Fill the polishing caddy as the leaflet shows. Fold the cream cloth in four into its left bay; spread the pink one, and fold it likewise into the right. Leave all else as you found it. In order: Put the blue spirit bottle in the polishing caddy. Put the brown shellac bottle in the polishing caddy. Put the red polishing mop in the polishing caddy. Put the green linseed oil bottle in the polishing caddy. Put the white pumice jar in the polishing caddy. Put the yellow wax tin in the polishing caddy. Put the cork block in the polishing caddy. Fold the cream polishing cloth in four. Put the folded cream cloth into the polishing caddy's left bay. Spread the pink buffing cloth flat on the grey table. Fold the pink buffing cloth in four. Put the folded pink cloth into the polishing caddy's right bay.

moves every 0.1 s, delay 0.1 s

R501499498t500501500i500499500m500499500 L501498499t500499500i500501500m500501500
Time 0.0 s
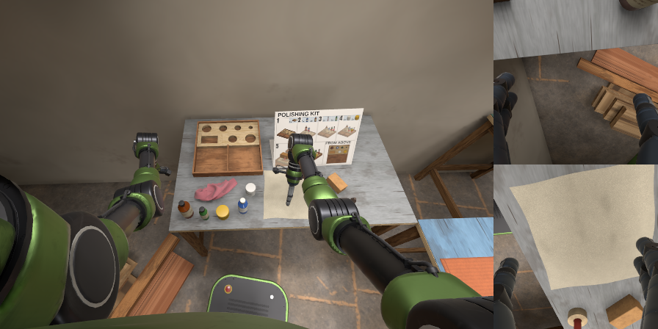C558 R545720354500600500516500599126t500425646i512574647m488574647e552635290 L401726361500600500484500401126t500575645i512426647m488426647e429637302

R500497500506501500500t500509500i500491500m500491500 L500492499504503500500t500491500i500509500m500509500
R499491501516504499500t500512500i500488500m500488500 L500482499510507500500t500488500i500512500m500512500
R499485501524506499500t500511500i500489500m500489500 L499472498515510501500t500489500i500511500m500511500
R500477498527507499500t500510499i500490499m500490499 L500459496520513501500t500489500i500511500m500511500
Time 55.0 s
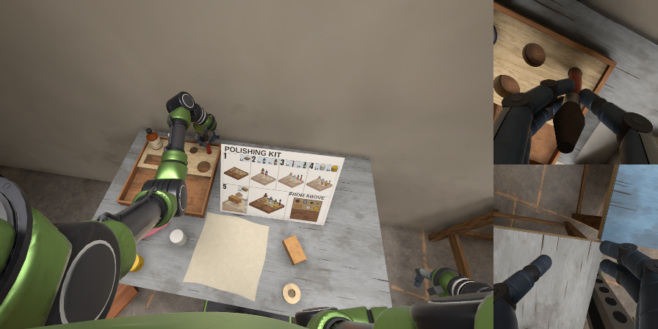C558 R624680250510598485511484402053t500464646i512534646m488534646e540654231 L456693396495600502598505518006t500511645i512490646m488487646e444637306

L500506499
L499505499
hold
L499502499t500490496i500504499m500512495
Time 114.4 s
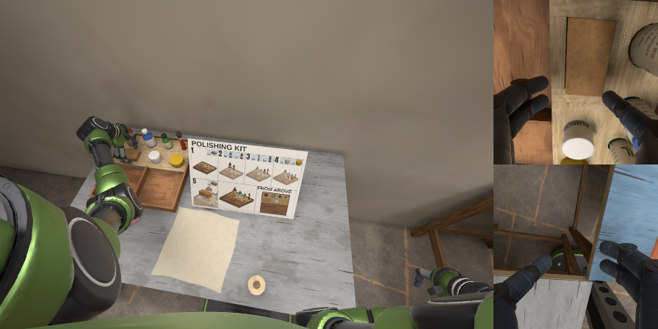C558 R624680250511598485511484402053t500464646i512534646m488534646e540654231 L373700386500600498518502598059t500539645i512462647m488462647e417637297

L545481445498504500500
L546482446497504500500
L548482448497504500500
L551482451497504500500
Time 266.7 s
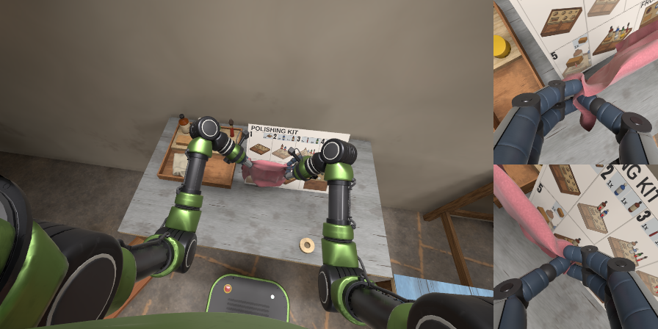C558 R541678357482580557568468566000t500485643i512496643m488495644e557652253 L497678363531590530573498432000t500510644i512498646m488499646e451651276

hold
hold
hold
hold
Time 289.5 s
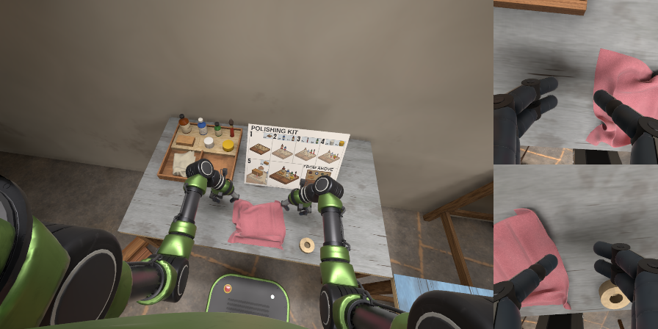C558 R549723330500600499599500484040t500471646i512528647m488528647e556654243 L475723342500600500599500484040t500529646i512472647m488472646e447654260

R482511528499500490500 L526511501499500496500
R479514533499500488500 L531513502499500495500
R480515531499500490500 L533514503500500495500
R484516524499500492500 L532514502500500495500
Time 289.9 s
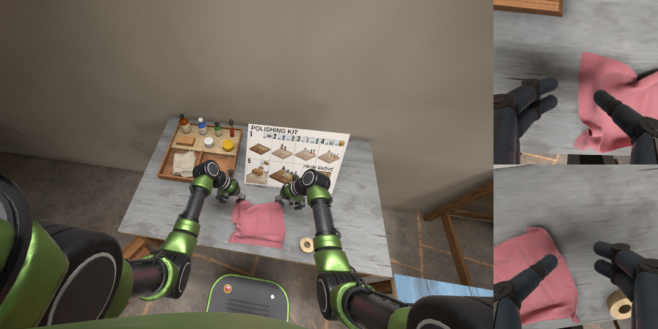C558 R544727339510599498598489484040t500471646i512528647m488528647e555653252 L483727343504600499599496484040t500529646i512472647m488472646e448654263

R490516513 L527514501500500496500
R495516505 L521515500500500496500
R499514501 L514515499
R500511501501500500500 L507514499
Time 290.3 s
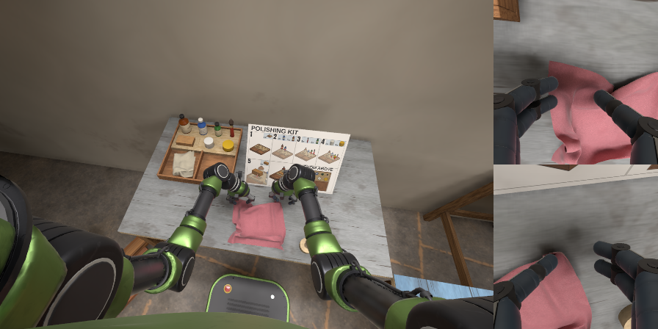C558 R540733345518598497597482484040t500471646i512528647m488528647e553650261 L493732343509600498598491484040t500529646i512472647m488472646e450653267

R501509501 L503512499
R500508501 L501509500
L500505500
hold
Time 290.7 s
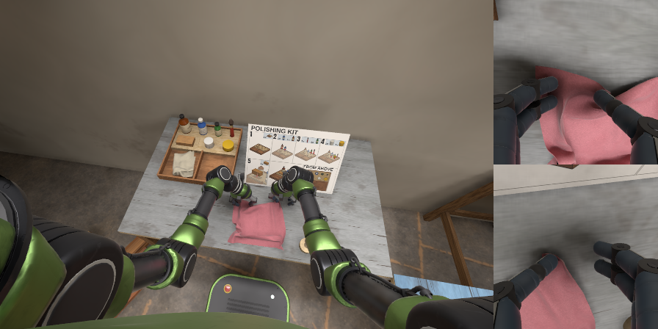C558 R540737346518598497597482484040t500471646i512528647m488528647e553650263 L495737343510599498598490484040t500529646i512472647m488472646e451653269

Rt500499500
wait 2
R501501499t500498500 L500500499i500499500
L500501499
R502501499 L500501501
R505501500501500499500t500498501 L501501503
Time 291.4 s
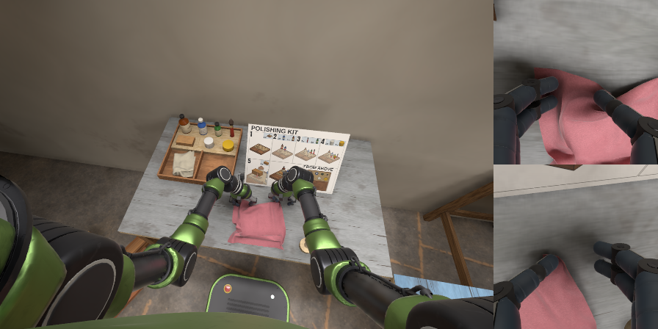C558 R540737346517598497597483484039t500472645i512528647m488528647e553650263 L495738344510599499598490484039t500529646i512473647m488472646e451653269

R509501502502500499500 L501501507
R513501503504500499500 L502501510
R517501505505500499500 L502501513i500498500
R519502506505500499500 L503500516m500499501
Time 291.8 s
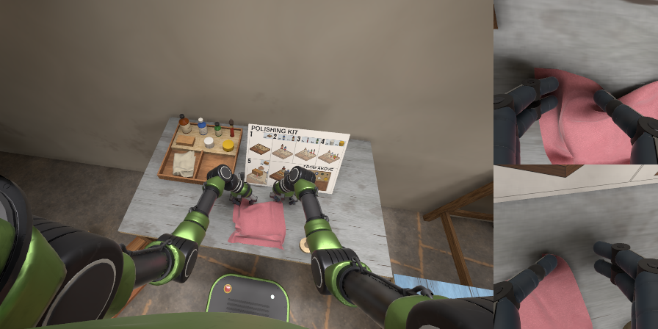C558 R543737347518598501597483484041t500470645i512528647m488528647e554650263 L496738347510599499598490484039t500529646i512473646m488473646e452652274

R521502506505500498500 L503500517
R522502506505500498500 L504500518
R522502505505500498500 L503501517m500498501
R520502505505500498500 L503501516i500499501
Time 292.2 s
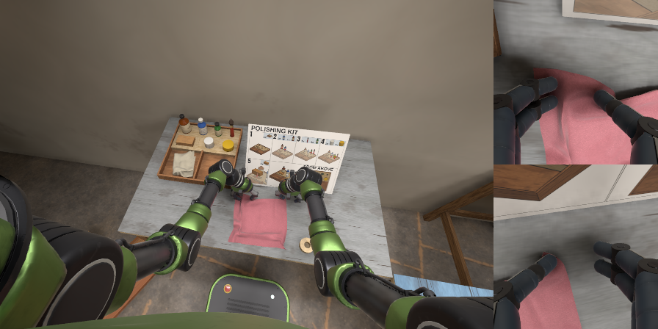C558 R549737350518598506597483483041t500470646i512528647m488528647e555650262 L497738352510599498598490484040t500529646i512472646m488473647e454650279

R517502505505500498500t500500501 L502501514
R514502504504500498500 L502501511
R510502502t500501500 L501501507m500498500
R506502500501500499500 Lm500498500
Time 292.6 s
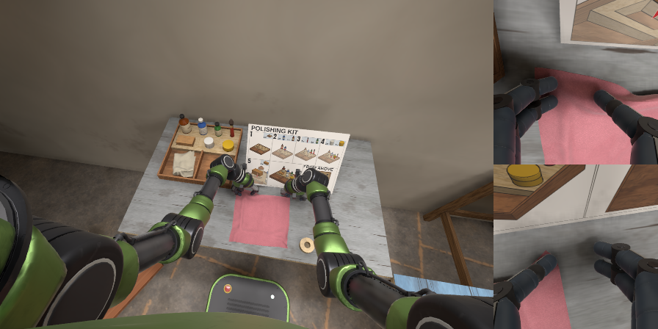C558 R555737352519597512597483482041t500470646i512528647m488528647e557651261 L498738357510600499598490484040t500529646i512472647m488473647e455648285

hold
Rt500501500 Lm500498500
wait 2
R502502499t500502500
R504502499
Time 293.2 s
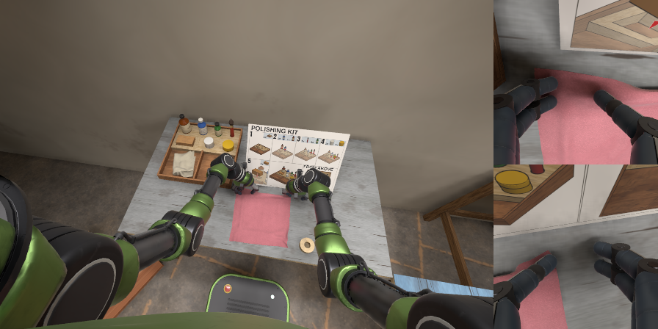C558 R556737353519597513597483482040t500470645i512528647m488528647e557651261 L498738358510600499598490484040t500529646i512472647m488472646e455647286

R505502499 L499501499m500498501
R506501499
R505501499 L498501499
R505501499
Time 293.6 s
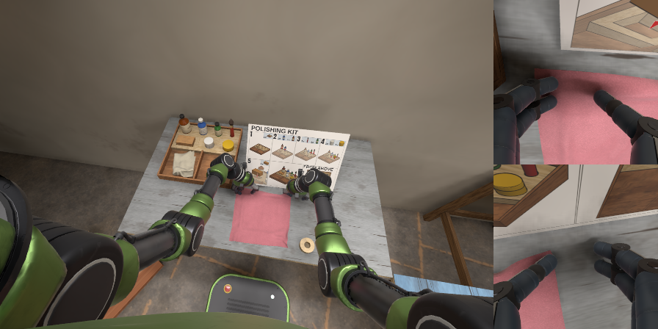C558 R557737353519597513597483482040t500471645i512528647m488528647e557651261 L498738358510600499598490484040t500529646i512473647m488472646e455647286

hold
Li500497501
hold
hold
R501490498 L499491499i500496501
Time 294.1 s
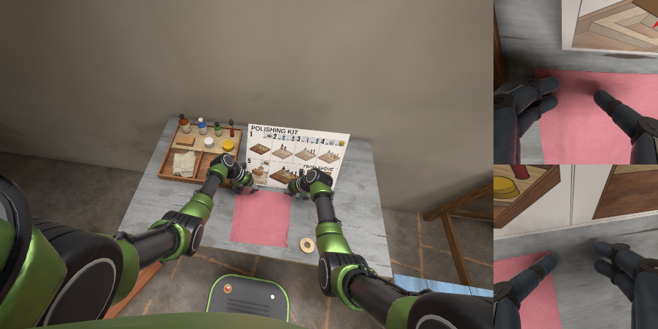C558 R558737353519597513597483482040t500470646i512528647m488528647e557650261 L498738358510599499598490484039t500529646i512473647m488473647e455647286

R501478496499500500500 L499480497
R499462488498500503500 L498469489500500501500i500498500m500499500
R497454476495500507500t500499500 L497464476500500504500i500501499m500501499
R496453465493500511500 L495466464501500506500i500502499
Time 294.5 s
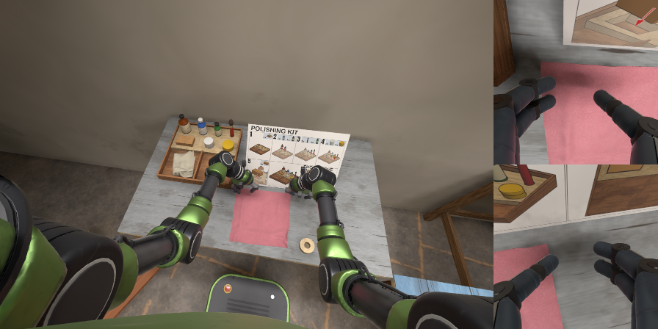C559 R558729350517598511597485482039t500472646i512528647m488528647e557651257 L497731356509600499598491484042t500529646i512470647m488470647e454649281

R495457459491500512500 L494472458501500507500
R496467464492500511500 L495481462500500506500
R496477473493500509500 L496488472500500504500
R498487485 L498494484
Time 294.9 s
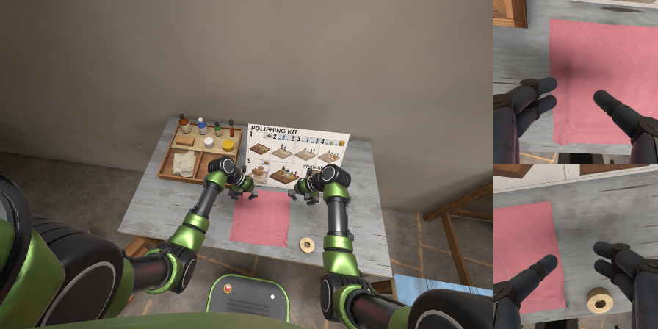C558 R556715338504600503598496483040t500471646i512528647m488528647e557653249 L495721344502600500599498484040t500529646i512472646m488472646e451653267

L499497493500500501500
hold
hold
hold
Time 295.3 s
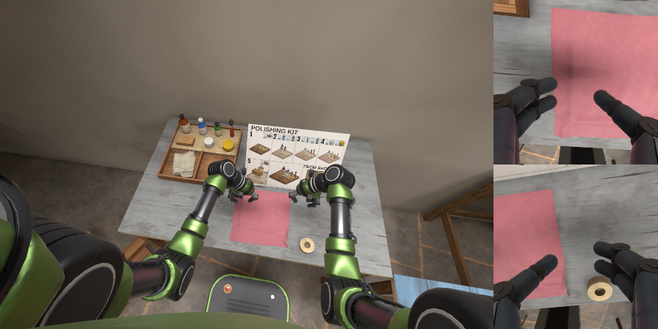C558 R556713335501600500598499483040t500471646i512528647m488528647e557654247 L495720341500600500599500484040t500529646i512472646m488472646e450654262

hold
hold
L499500498
hold
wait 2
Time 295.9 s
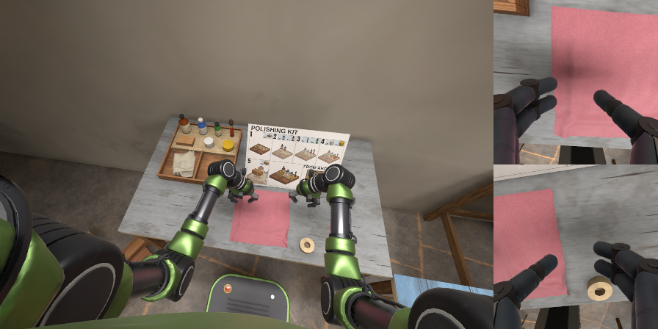C558 R556713335501600500598499483040t500471646i512528647m488528647e557654247 L495720340500600500599500484040t500529646i512472646m488472646e450654262

hold
B505507500
B513518500
B522530499
B528539499
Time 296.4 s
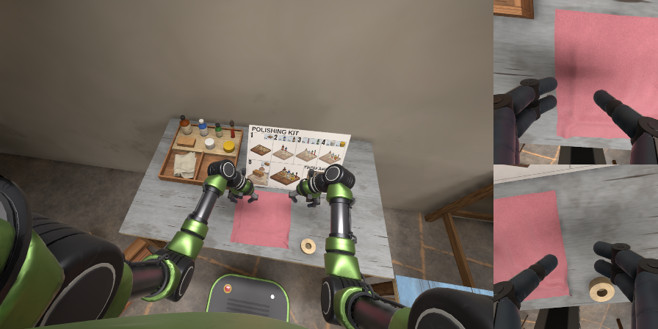C558 R555713336500600500599500483040t500471646i512528647m488528647e555654249 L493720342500600500599500484040t500529646i512472646m488472646e447654264

B533545499
B534546499
B532544499
B527537499
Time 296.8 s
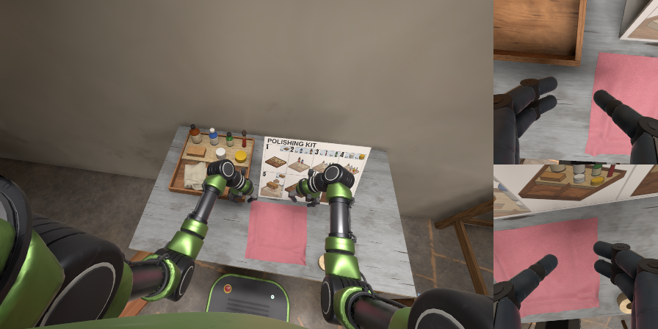C558 R556713335501600500599499483040t500471646i512528647m488528647e558654246 L495721340501600500599499484040t500529646i512472646m488472646e451654261

B521528500
B512516500
hold
hold
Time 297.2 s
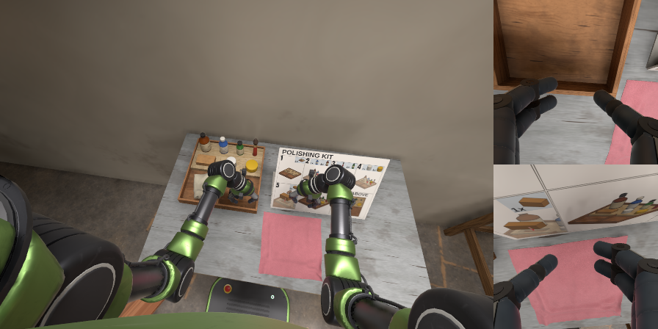C559 R557713334501600499598499483040t500471646i512528647m488528647e559654245 L496721339501600499599499484040t500529646i512472646m488472646e451654260

hold
hold
hold
hold
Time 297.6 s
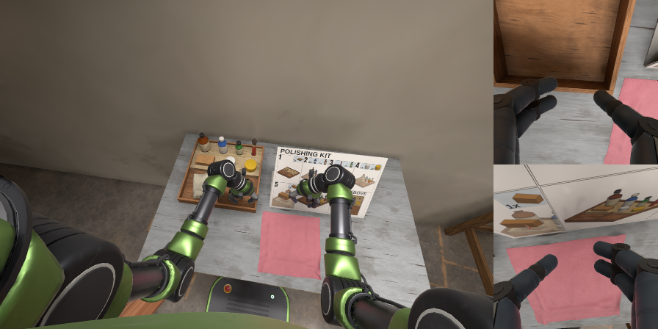C558 R555713335501600500598499483040t500471646i512528647m488528647e556654248 L494720341500600500599500484040t500529646i512472646m488472646e449654263

hold
hold
hold
hold
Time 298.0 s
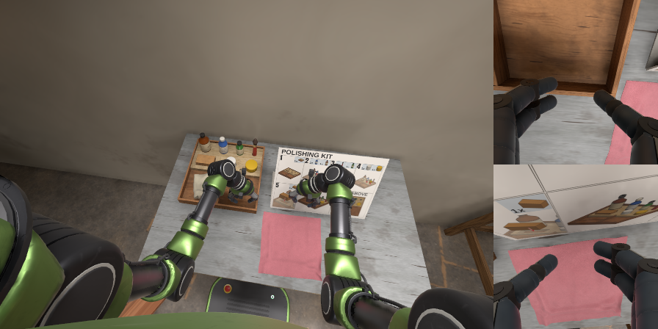C558 R556713335501600500598499483040t500471646i512528647m488528647e558654246 L495721340501600500599499484040t500529646i512472646m488472646e450654261

hold
hold
R497503496t500498500i500502500m500502500 L507501489t500503500i500498500m500498500
R495506492t500493500i500507500m500507500 L517502476t500507500i500493500m500493500
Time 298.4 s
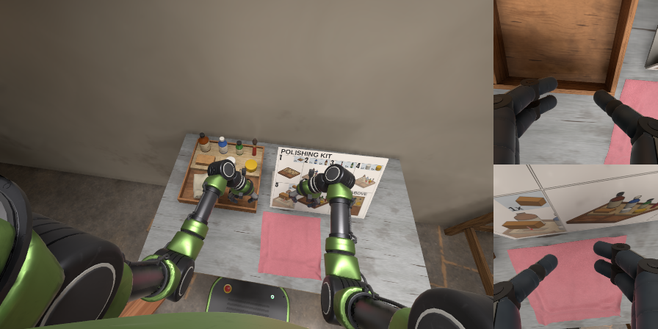C558 R556713335501600500598499483040t500471646i512528647m488528647e557654247 L494720341500600500599500484040t500529646i512472646m488472646e450654262

R494508489500499500500 L529503460
R494508488 L538503449i500495500
R493510486 L543505443500499500500
R492512485500499500500 L544505440
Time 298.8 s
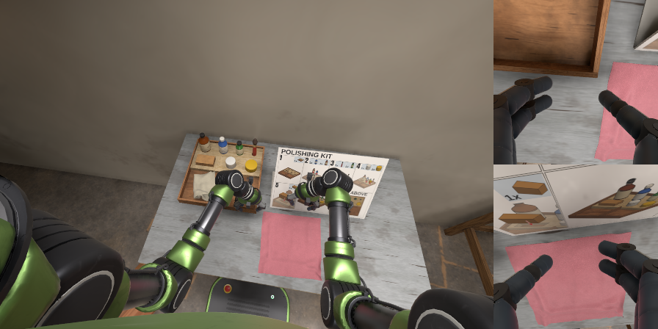C558 R554715332501600500599499483052t500465646i512534647m488534647e557654244 L503722329500600500599500484052t500535646i512466646m488466646e448655255

R491514484 L545505440500499499500
R490515483500498501500 L545505440500499499500
R490515484 L545506439
R491514485 L545506439500499499500
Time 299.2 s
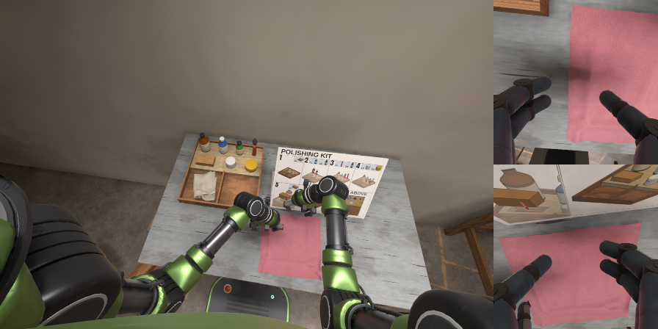C558 R551720327501600500599499485053t500464645i512534647m488535647e556655240 L519723309499600500599501485054t500536646i512465646m488465646e444655248

R492511487 L544505440
R494509489500499500500 L542505444
R495507490 L534504454
R495507491 L526502466
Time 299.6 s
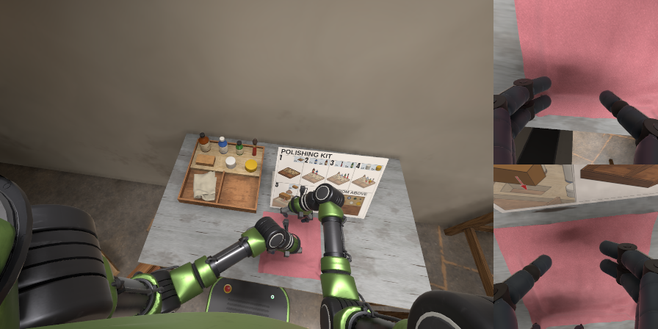C558 R548725323500600500599500486053t500464645i512534647m488535647e555655236 L535726288499600501599501486054t500536646i512465646m488465646e443655249

L515501480
hold
hold
hold
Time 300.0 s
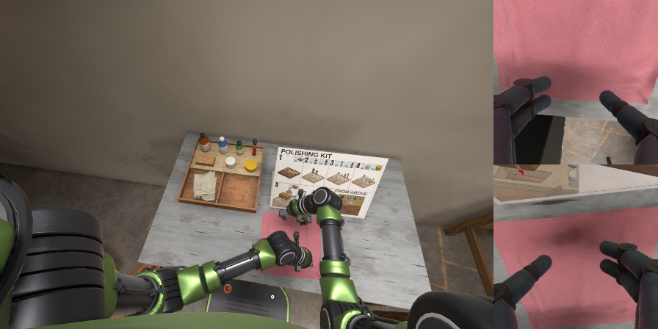C558 R547726321500600500599500486053t500464645i512534647m488535647e555655234 L541726279500600500599500486054t500536646i512465646m488465646e445655250

hold
hold
hold
L499500500
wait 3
R499511500501500500500 L500511500500499500500
R499522501 L500522501
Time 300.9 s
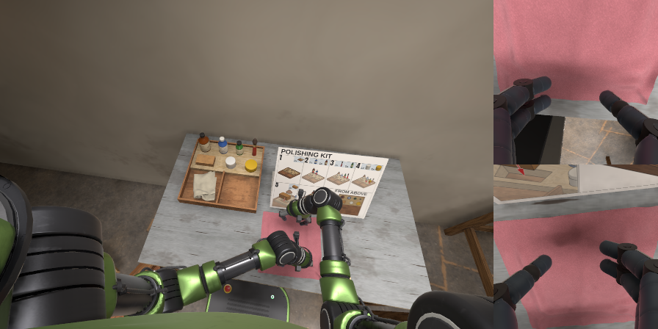C558 R547726321500600500599500486053t500464645i512534647m488535647e555655234 L541727279500600500599500486054t500536646i512465646m488465646e445655250

R499528501 L500528501
R500526501 L499526501500500501500
R500520500 L499520500
R500514499 L499514499
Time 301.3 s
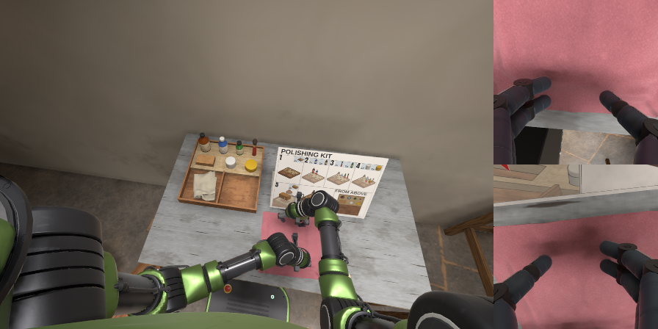C558 R547735321500600500599500486053t500464645i512534647m488535647e555655236 L541735280500600500599500487054t500536646i512465646m488465646e447655251

R499508499
L499503498
R499501499
hold
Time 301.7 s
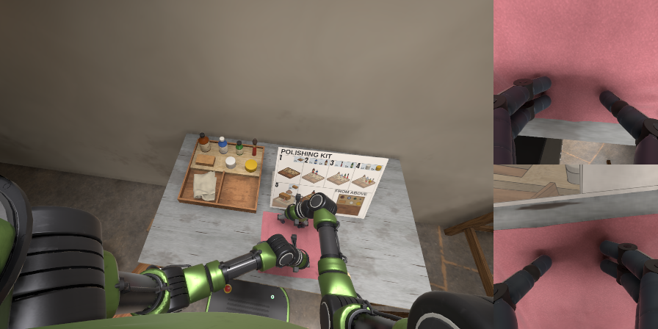C558 R547739321500600500599500486053t500464645i512535647m488535647e555655238 L541739280499600500599501487054t500536646i512465646m488465646e448655252

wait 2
L500501500
Ri500501500 L500502500t500501500
hold
Rt500499500
hold
Li500500501
Lm500500501
Rt500504500i500496500m500496500 Lt500496500i500504500m500504500
Rt500505500i500495500m500495500 Lt500495500i500505500m500505500
hold
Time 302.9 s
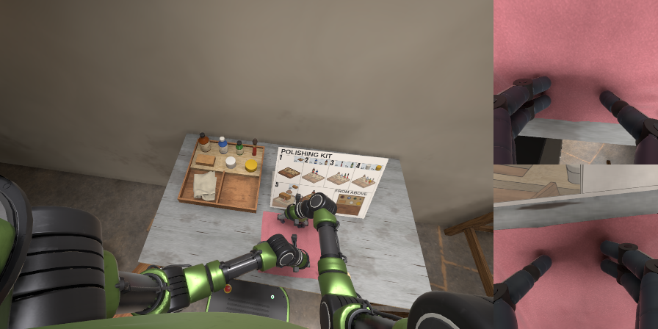C558 R547739322500600500599500486053t500464645i512535647m488535646e555655238 L542739280499600500599501487053t500535645i512465647m488465647e449655252

Rt500505500i500495500m500495500 Lt500495500i500505500m500505500
Rt500505500i500495500m500495500 Lt500495500i500505500m500505500
Rt500505500i500495500m500495500 Lt500495500
Rt500505500i500495500m500495500 Lt500495500i500505500m500505500
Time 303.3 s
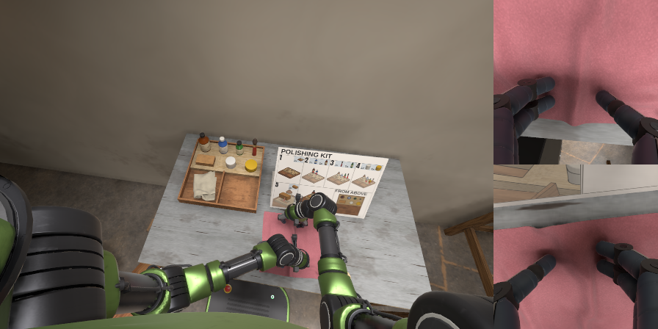C558 R547738322500600500599500486043t500470645i512530647m488530646e555655238 L542739280499600500599501487044t500531645i512470646m488470646e449655252

Rt500505500i500495500m500495500 Lt500495500i500505500m500505500
Rt500505500i500495500m500495500 Lt500495500
Rt500505500i500495500m500495500 Lt500495500i500504500m500504500
Rt500505500i500495500m500495500 Lt500495500i500504500m500504500
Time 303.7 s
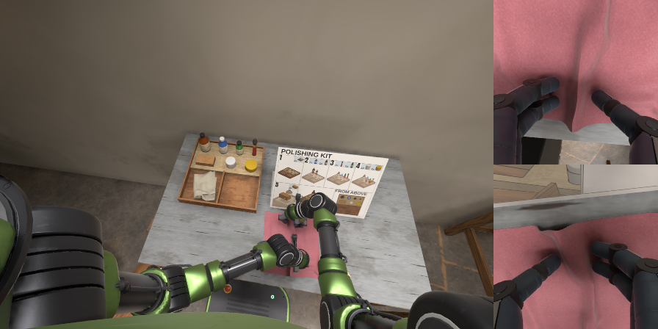C558 R547738322500600500599500486032t500475645i512524647m488525646e555655238 L542739280500600500599500487034t500526645i512475646m488475646e449655252

Rt500505500i500495500m500495500 L498502499500500500500t500495500i500504500m500504500
Rt500505500i500495500m500496500 Lt500495500i500504500m500504500
Rt500505500i500495500m500496500 Lt500495500i500504500m500504500
Rt500505500i500495500m500496500 Lt500495500i500504500m500504500
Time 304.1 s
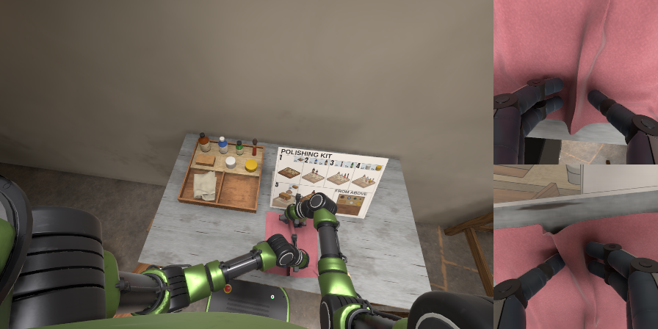C558 R547738322500600501599500486021t500481645i512519646m488520646e555655238 L542739280500600500599500487025t500521646i512479646m488479646e449655252

Rt500504500i500495500m500496500 Lt500495500i500504500m500504500
Rt500504500i500495500m500496500 Lt500495500i500504501m500504501
Rt500504500i500495500m500496500 Lt500495500i500504501m500504501
Rt500504500i500495500m500496500 Lt500495500i500504500m500505500
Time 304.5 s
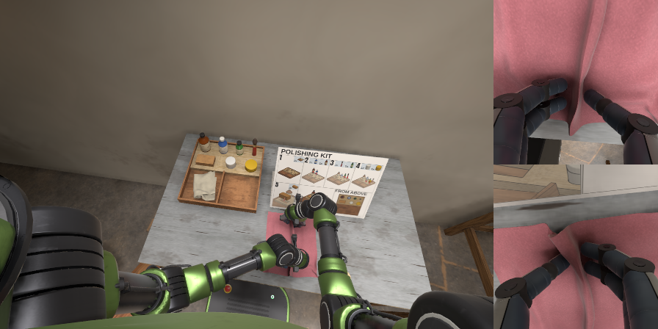C558 R547739322500600501599500486011t500486645i512513646m488516646e555655238 L542738280500600500599500487017t500517646i512483646m488483646e449655252

Rt500504500i500495500m500496500 Lt500495500i500505500m500505500
Rt500504500i500495500m500496500 Lt500495500i500505500m500505500
Rt500504500i500495500m500496500 Lt500495500i500505500m500505500
Rt500504500i500495500m500496500 Lt500494500i500505500m500505500
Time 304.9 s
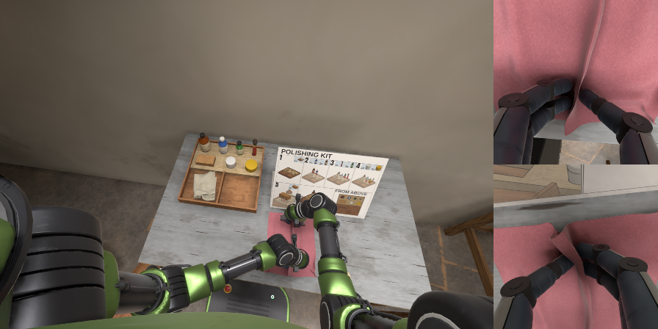C558 R547739322500600501599500486001t500491645i512507647m488511646e555655238 L542738280500600500599500487005t500511646i512489647m488489647e449655252

Rt500504500i500495500m500496500 Lt500494500i500505500m500505500
Rt500501500i500495500m500495500 Lt500494500i500505500m500505500
Rt500500499i500494500m500495500 Lt500493499i500506499m500506499
Rt500500499i500498499m500494499 Lt500498499i500507499m500507499
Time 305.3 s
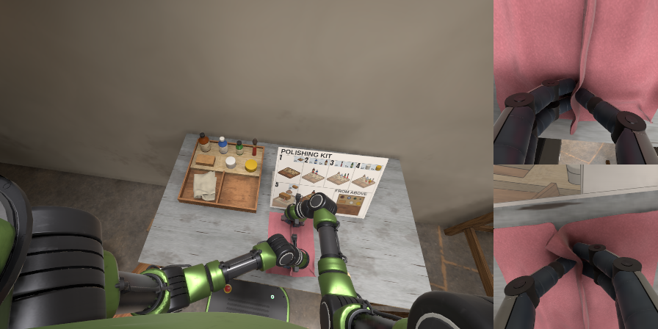C558 R547738322500600501599500486000t500492646i512505648m488509647e555655238 L542738280500600500599500487000t500508647i512491647m488492647e449655252

Rm500493499 Lt500496498i500503499m500503499
Rt500501500 Lt500483491i500513494m500512494
Rt500513494i500488495m500490495 Lt500471483i500521489m500521489
Rt500524486i500478489m500482490 Lt500464474i500528483m500528483
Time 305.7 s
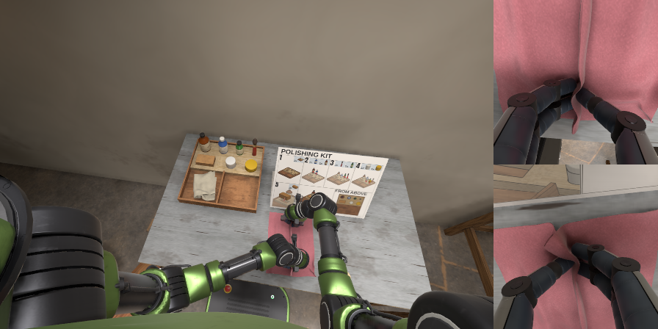C558 R547738322500600501599500486000t500490646i512504647m488505647e555655238 L542738280500600500599500487000t500508647i512493648m488494647e449655252

Rt500532478i500472483m500475484 Lt500465476i500527484m500527484
Rm500476485
Ri500474484
hold
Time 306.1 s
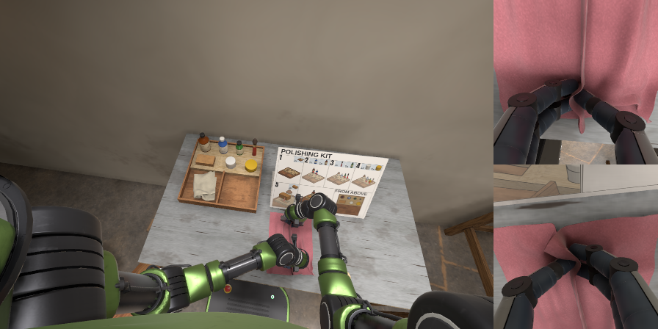C558 R547739321500600500599500487000t500492645i512502646m488503646e555655238 L542738280500600500599500487000t500506645i512494646m488495647e449655252

hold
hold
hold
R504489499500500498500 L502491497500500496500
R509477499500500496500 L507479496499500492500
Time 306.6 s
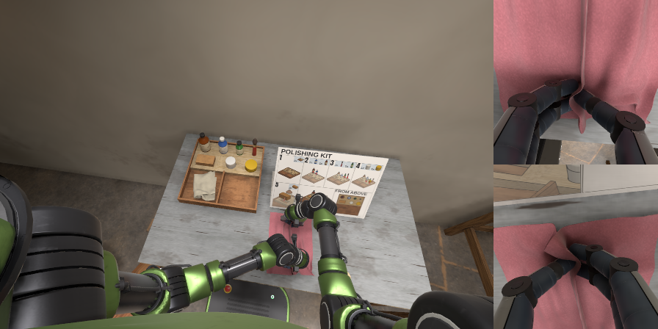C558 R547739321500600500599500487000t500492644i512502646m488503646e555655238 L542738280500600500599500487000t500506645i512494646m488495647e449655252

R515464499500500494500 L513465496498500488500
R518456498499500492500 L516457495498500486500
R519452498499500491500 L517454494498501484500
R520451498499500491500 L518452494498501483500
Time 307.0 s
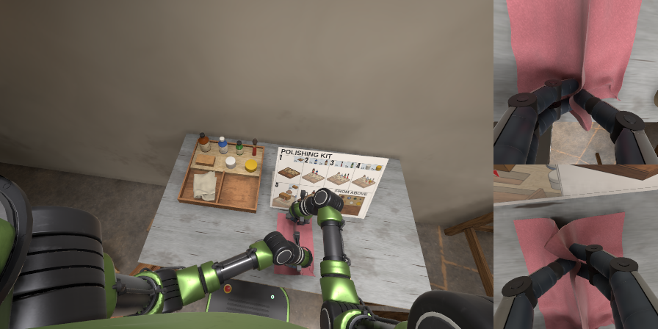C558 R552727320507600500599493487000t500492644i512502646m488503646e555655234 L547726279514599498598486487000t500506645i512494646m488495647e444655250

R520451498499501492500 L518453495497501483500
R518453498498501492500 L517455496497500484500
R509465499498501491500 L507468497497500487500
R498481501499500491500 L496484497498500490500
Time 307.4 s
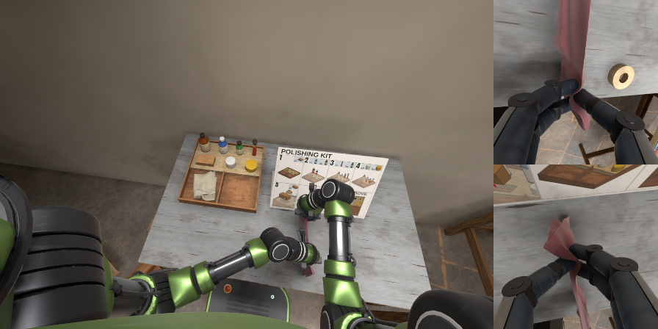C558 R559710319517599498598483487000t500492644i512502646m488503646e555655233 L553710278533594496593467487000t500505645i512494646m488495647e440655248

R486499503499500492500 L485501499499500493500
R478512504499500493500 L478513500
R473519504500500494500 L474520501
R471522504500500494500 L472524501500500499500
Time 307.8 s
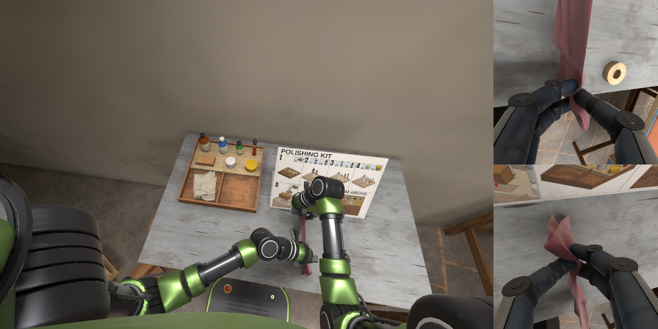C558 R555711320526596496596474487000t500492644i512502646m488503646e555655234 L549711279540591495591459488000t500505645i512494646m488494647e435654245

R470524505500500494500 L470525501499500498500
R468525505500500493500 L468527502499501497500
R467525505500500493500 L467527502499501497500
R466525505500500493500 L466527502500500497500
